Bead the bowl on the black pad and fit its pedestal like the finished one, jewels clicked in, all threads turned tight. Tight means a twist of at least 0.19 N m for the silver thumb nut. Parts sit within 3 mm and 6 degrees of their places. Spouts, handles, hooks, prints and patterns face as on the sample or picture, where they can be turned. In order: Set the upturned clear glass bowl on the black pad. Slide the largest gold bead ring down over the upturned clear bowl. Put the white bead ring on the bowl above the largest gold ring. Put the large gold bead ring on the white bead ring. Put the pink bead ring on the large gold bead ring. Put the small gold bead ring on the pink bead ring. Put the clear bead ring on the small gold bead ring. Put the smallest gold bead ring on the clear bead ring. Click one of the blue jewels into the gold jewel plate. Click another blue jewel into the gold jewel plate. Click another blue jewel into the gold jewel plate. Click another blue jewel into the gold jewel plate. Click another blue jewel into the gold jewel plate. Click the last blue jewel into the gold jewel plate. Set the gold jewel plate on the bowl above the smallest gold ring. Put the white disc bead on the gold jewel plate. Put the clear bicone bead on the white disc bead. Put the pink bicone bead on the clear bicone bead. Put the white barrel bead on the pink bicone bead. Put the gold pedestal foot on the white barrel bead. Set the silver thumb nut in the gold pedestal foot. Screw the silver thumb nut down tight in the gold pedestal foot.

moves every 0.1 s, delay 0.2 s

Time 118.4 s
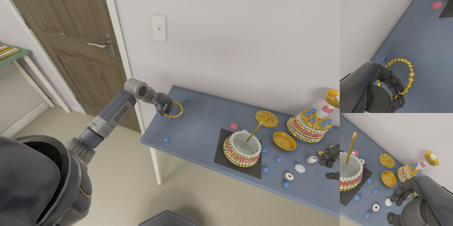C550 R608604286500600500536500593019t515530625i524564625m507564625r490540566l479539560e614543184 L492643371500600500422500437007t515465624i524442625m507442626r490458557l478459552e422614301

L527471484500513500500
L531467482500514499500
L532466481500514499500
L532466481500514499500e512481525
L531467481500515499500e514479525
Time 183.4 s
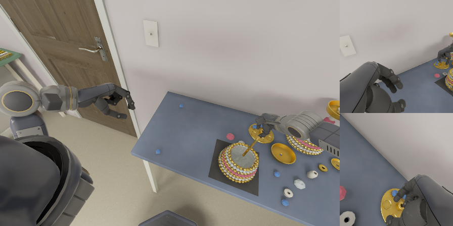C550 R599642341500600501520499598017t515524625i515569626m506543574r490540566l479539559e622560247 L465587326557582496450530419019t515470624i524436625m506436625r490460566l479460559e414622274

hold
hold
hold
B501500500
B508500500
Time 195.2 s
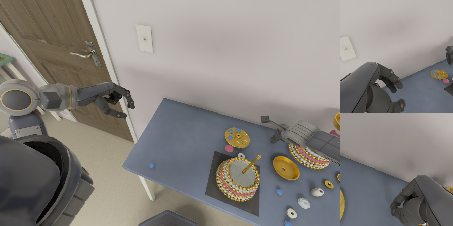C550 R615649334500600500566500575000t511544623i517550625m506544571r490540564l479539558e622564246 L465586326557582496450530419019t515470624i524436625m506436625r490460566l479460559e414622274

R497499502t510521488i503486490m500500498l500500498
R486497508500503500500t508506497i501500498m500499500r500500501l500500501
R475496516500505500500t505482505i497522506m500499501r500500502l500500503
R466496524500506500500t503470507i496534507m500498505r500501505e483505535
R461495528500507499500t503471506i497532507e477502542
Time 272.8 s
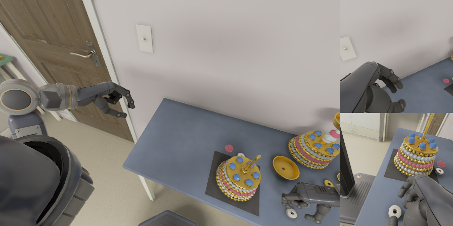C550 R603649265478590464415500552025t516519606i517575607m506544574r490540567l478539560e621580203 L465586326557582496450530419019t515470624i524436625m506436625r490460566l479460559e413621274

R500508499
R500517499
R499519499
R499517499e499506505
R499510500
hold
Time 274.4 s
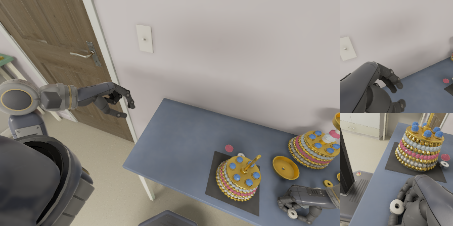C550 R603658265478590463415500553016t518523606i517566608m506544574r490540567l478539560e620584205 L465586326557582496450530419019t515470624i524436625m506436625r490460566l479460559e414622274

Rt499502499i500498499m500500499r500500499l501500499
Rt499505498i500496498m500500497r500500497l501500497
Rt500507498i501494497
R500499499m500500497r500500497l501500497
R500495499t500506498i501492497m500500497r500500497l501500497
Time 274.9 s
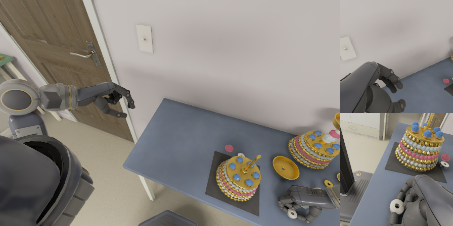C550 R603658265478590464415500552013t518526606i518565607m506544572r490540565l479539558e620584205 L465586326557582496450530419019t515470624i524436625m506436625r490460566l479460559e414622274

R499489499t500505499i501493498m500500497r500500497
R499482499t500502499i501495499m500500497r500500497l500500498
R499479499t500501499i501496499m500500497r500500497l500501498
R500480499m500500497r500501498
R500484499m500501498
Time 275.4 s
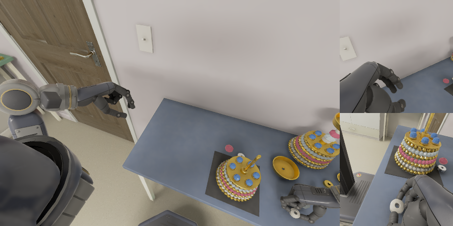C550 R602652265478590464415500552013t518527607i518565608m507544568r490540560l479539554e620582204 L465586326557582496450530419019t515470624i524436625m506436625r490460566l479460559e414622274

R499491499r499502500l500501500e502493500
R499497500
hold
hold
hold
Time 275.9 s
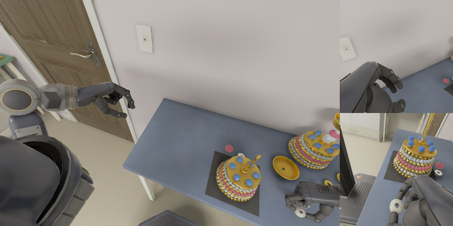C550 R603647265478590464415500553013t518526606i518565608m506545565r490541559l479541553e621579203 L465586326557582496450530419019t515470624i524436625m506436625r490460566l479460559e414622274

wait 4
R494488503501503500500
R488476507501507500500
R484466509500510500500e500487489
R482460511500512500500e501482490
R481457512500513500500e500482490
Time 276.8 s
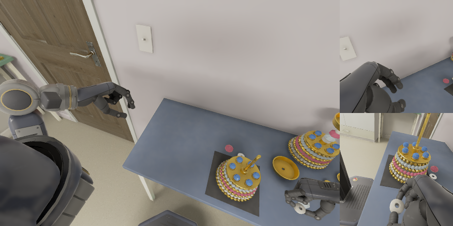C550 R599640268475591466419500558014t518526606i518565608m506545565r490541559l479541553e621577201 L465586326557582496450530419019t515470624i524436625m506436625r490460566l479460559e414622274

R480457513500513500500i501495497e500482492
R480457513500513500500e500482493
R479458513500513501500t500502499i501494497r500501499e500481494
R476460515500514501500t500503499m500500499r500501498l500500499e501478497
R473464517500515500500t500504498i501493497m500500498l500501498 Le501500500
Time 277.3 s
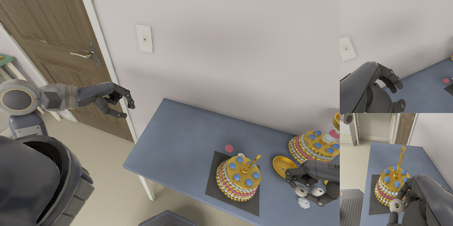C550 R588616276468591473435500576013t518526606i518565608m506545565r490541559l479541553e621567195 L465586326557582496450530419019t515470624i524436625m506436625r490460566l479460559e414622274

R468470520500514500500t500505498i501492497r500501498
R465477523500513501500t500504498i501493497r500501498
R464485525500513501500i501492497
R466491524501512500500t500505498
R474500517501508500500m500501499e503485519
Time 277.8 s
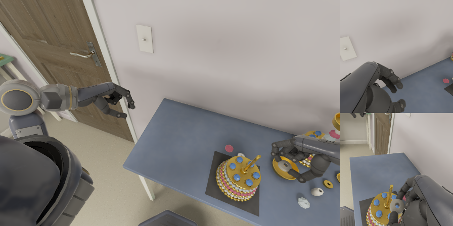C550 R571600288462591482458501591013t518527606i518565608m507545564r490543556l478542551e622554198 L465586326557582496450530419019t515470624i524436625m506436625r490460566l479460559e414622274

R484507509500505501500e502491513
R494506503t500504498i501493497
R499502500501501500500t500502499i501495498
R500500499t499501499m500499501r500500501l500500501
Rm500499502r500499502l501499501
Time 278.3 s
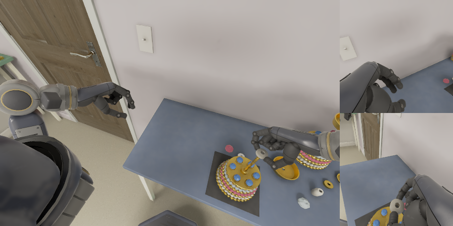C550 R562601295460590486468500595013t518527607i518565608m506546563r490543556l478542551e624548207 L465586326557582496450530419019t515470624i524436625m506436625r490460566l479460559e414622274

R500500499m500499503l501499502
R500504499
R500507498
R500509498
R500511498
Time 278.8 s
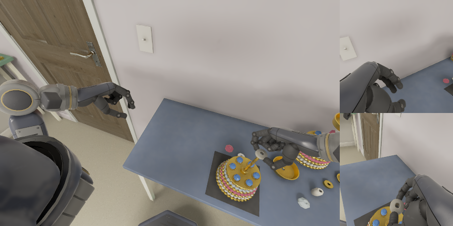C550 R562602295460591487468500595013t517527607i518565608m506544566r490542558l479541553e624548207 L465586326557582496450530419019t515470624i524436625m506436625r490460566l479460559e414622274

R500518499
R500526500e502509505
R500532500
R500534499
R500533499
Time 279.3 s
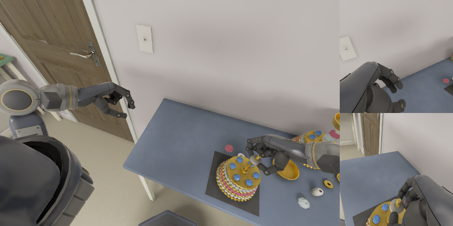C550 R562613295460591487468500595013t518526607i518565608m506544566r490542558l479541553e625553208 L465586326557582496450530419019t515470624i524436625m506436625r490460566l479460559e414622274

R500531499e500513507
R500524499t500502499e501507505
R500515499t500501500i500497499e500508503
R500507499i500499500e500505501
R500502499t500499500i500501500e500501501
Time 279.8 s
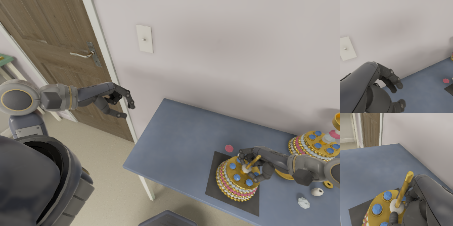C550 R562629294460591487468500595013t518526607i518565608m506544566r490542558l479541553e625561210 L465586326557582496450530419019t515470624i524436625m506436625r490460566l479460559e414622274

Rt499498500i500502500e500499502
Rt499496501i500503500
Rt499495501i500504500
Rt499494500i499507500m500499504r500500502l500499502
Rt499497499m500500506l500500503
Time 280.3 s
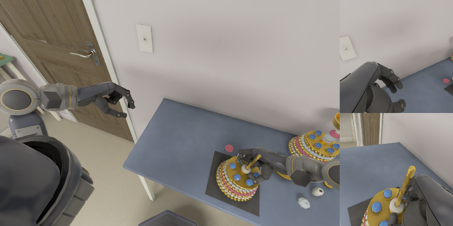C550 R562630294460591487468500595018t517523607i518568608m506544566r490542558l479541553e625562210 L465586326557582496450530419019t515470624i524436625m506436625r490460566l479460559e414622274

R499499499m500500506r500497504l500499503
Rm500500504r500498504l500500503
Rm500500503
Rr500500502l500500502
Rr500500502
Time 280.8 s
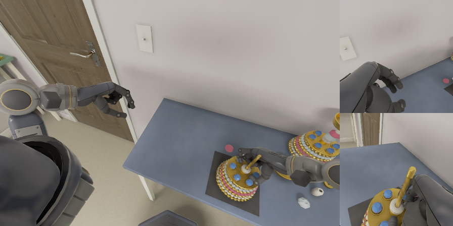C550 R562630294460591487468500595025t516519607i517575608m506544573r490540563l478540557e625562211 L465586326557582496450530419019t515470624i524436625m506436625r490460566l479460559e414622274

Rr500500502
Rl501500501
R501498500
R508491502l500499501
R515484504l500499501
R520479506
R524475507
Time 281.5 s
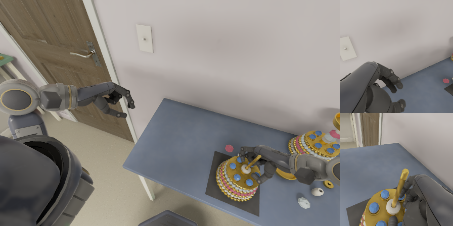C550 R564627295460591487468500595025t516519607i517575608m506544574r490540566l479539559e625561210 L465586326557582496450530419019t515470624i524436625m506436625r490460566l479460559e414622274

R524470507
R521467507e500487499
R513471504 Le501500500
R505478501
R501487500
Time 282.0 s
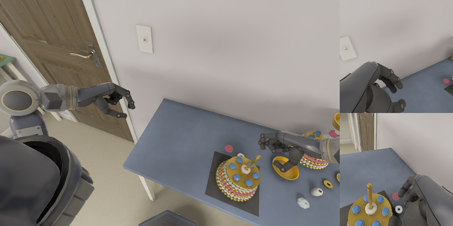C550 R576613299460591487468500595025t516519607i517575608m506544574r490540566l479539560e625559207 L465587326557582496450530419019t515470624i524436625m506436625r490460566l479460559e414622274

hold
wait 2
Rt500499501i499501502
Rt501495508i498507510
Rt501486516i498519516
Rt500476515i499524513
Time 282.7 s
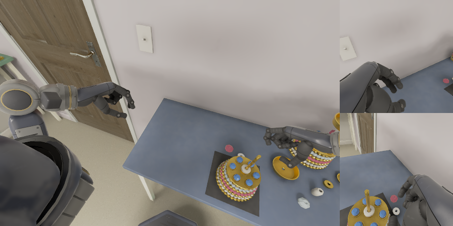C550 R577607300460591487468500595025t516519607i517575608m506544574r490540566l479539560e625556207 L465586326557582496450530419019t515470624i524436625m506436625r490460566l479460559e414622274

Rt499476508i501518506
Ri501510500
Rt499493500i501505499
Rt499496499
hold
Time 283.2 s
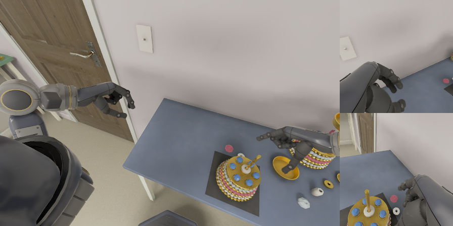C550 R577607300460591487468500595067t516492624i515603625m506544574r490540566l479539560e625556207 L465586326557582496450530419019t515470624i524436625m506436625r490460566l479460559e414622274

hold
R509508493500498500500t500510502i500491502
R520518487500495499500t500515502i500489502
R529525481500493499500t500514501i500488501e497518488
R533529478500492500500i500489500e496520487
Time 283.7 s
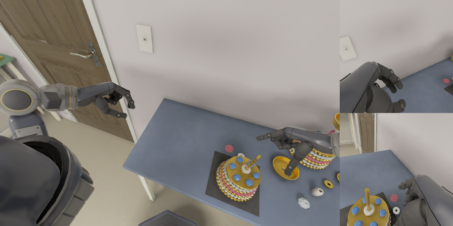C550 R579609299460591486467500594069t515489623i515603625m506544574r490540566l479539560e625557206 L465586326557582496450530419019t515470624i524436625m506436625r490460566l479460559e414622274

R535531477500491500500i500490500e496522491
R535532477500491499500i500489499e496520493
R535532478500491499500t499502498i499490500e497517497
R535531478500491499500t500509500i500496500e498515501
R534531478500491499500t500511500i500497500e499514505
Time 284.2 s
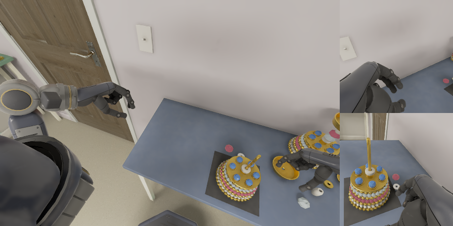C550 R597625287463591481453500588045t515504625i516584626m506544574r490540566l479539560e622569200 L465586326557582496450530419019t515470624i524436625m506436625r490460566l479460559e414622274

R533529478500491499500t500501500i500498500e499512506
R526524482500493499500t500502499i500492499m500500499r500501499l500500499e500509507
R518517488500495499500t500503500i500499500m500499500r500501500l501500500e500506506
R509508494t500504500
R502501498500499500500t500501500i500501500m500500501r500500501
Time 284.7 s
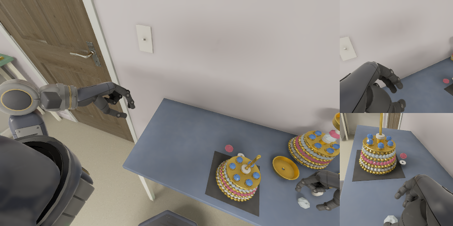C550 R614641276467591476441500580034t515511625i515577625m506544574r490540566l479539560e621576201 L465586326557582496450530419019t515470624i524436625m506436625r490460566l479460559e414622274

Rt500502500i500501500
hold
hold
hold
R500509499
R500517498
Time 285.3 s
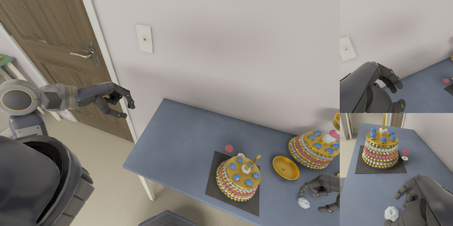C550 R618644274468591475438500578029t515516624i515576625m506544575r490540566l479539560e621577202 L465586326557582496450530419019t515470624i524436625m506436625r490460566l479460559e414622274

R499519499
R499517499
R499510499
hold
hold
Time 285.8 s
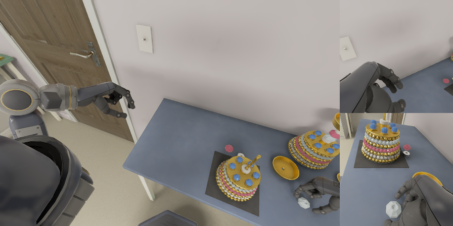C550 R618652274468591475438500578029t515516624i515576625m506544575r490540566l479539560e620582204 L465586326557582496450530419019t515470624i524436625m506436625r490460566l479460559e414622274

Rt500504500i500496500
Rt500505500i500495500
Rt500505500
Rt500505500i500496500
Rt500504500i500496500
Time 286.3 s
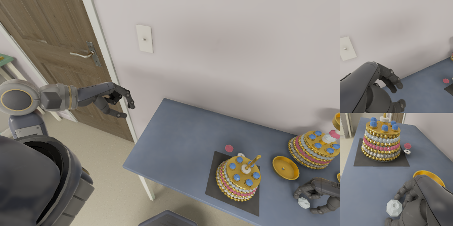C550 R618653274468591475438500578023t515520625i515573625m506544575r490540566l479539560e620582204 L465586326557582496450530419019t515470624i524436625m506436625r490460566l479460559e414622274

Rt500504500i500496500
Rt500501500i500499500
Rt500506499i500494499m500500499r500500499l500500499
Rt500512497i501488497m500500497r500500497l500500497
Rt501515496i502485496
Rt501515496m500500497r500500497l501500497
R500494499t501516496i502484496m500500497r500500497l501501497e502494500
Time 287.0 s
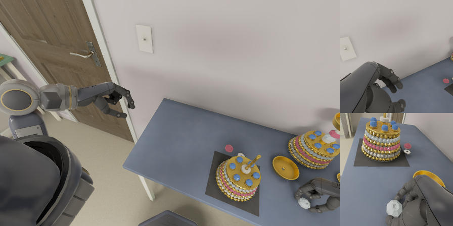C550 R618653274468591475438500578017t515524624i515569625m507544573r490540564l479539558e620582204 L465586326557582496450530419019t515470624i524436625m506436625r490460566l479460559e414622274

R499488499t501516496m500500497e503491499
R499483500i502483496m500500497r500500497l500500498e502490497
R499479500t502517496m500500497r500500497l500500498
R499480499m500500497l500500498
R500484499m500500497r500501498l500501498
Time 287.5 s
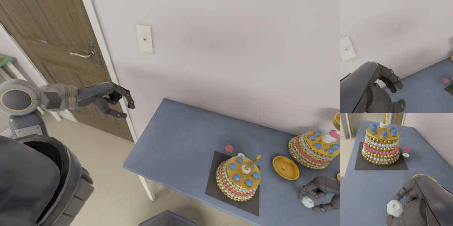C550 R618647274468591475438500578016t515525624i515569625m507544568r490540560l479540554e621579203 L465586326557582496450530419019t515470624i524436625m506436625r490460566l479460559e414622274

R500491500
Ri502483495m500501497r499501498l500501499
R499499499
hold
R498497500r500502499l500501499
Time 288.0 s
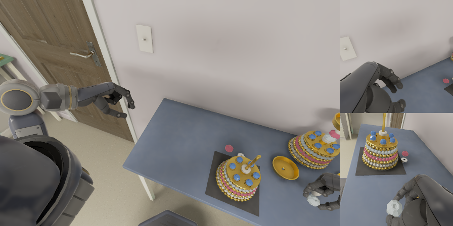C550 R618642274468591475438500578017t515525624i515568625m507544564r490541557l479541552e621576202 L465586326557582496450530419019t515470624i524436625m506436625r490460566l479460559e414622274

R491489503
R482480506e501488495
R474471508
R468464510
R467462511e502482498
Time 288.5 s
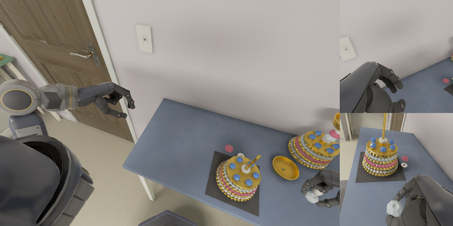C550 R614637275468591475438500578017t515525624i515568625m507545563r490543556l478542551e621574201 L465586326557582496450530419019t515470624i524436625m506436625r490460566l479460559e414622274

R467462512e503480502
R467462512e503481504
R466462511e503482507
R466462511e504483509
R465464512e503482513
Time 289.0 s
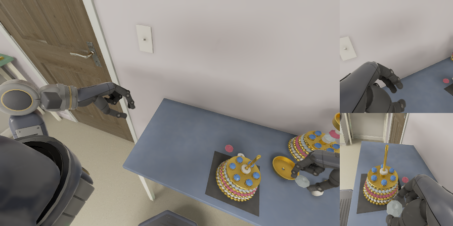C550 R595614283468591474438500578017t515525624i515568625m507545563r490543556l478542551e623564200 L465586326557582496450530419019t515470624i524436625m506436625r490460566l479460559e414622274

R463467513e503480515
R462470513e503482517
R459476514t500517495i503483495e502483523
R460484514e502487524
R469495511e501493521
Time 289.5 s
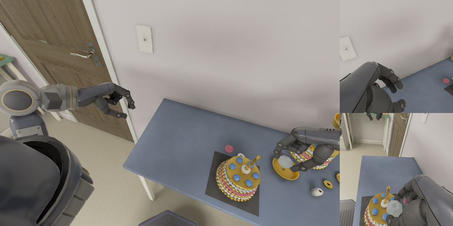C550 R574597290468591474438500578017t515525624i515568625m507545563r490543556l478542551e625553208 L465587326557582496450530419019t515470624i524436625m506436625r490460566l479460559e414622274

R480504507
R491505502
R498502499
hold
hold
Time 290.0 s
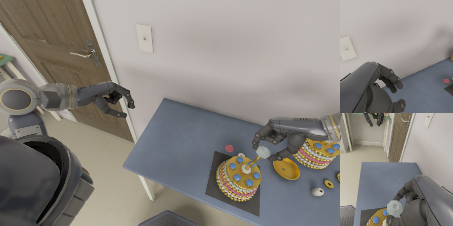C550 R562595295468591474438500578017t514525624i515568625m507545563r490543556l478542551e625548217 L465586326557582496450530419019t515470624i524436625m506436625r490460566l479460559e414621274

R499503498
R499506498t502518496
R500508498
R500510499
R500516499
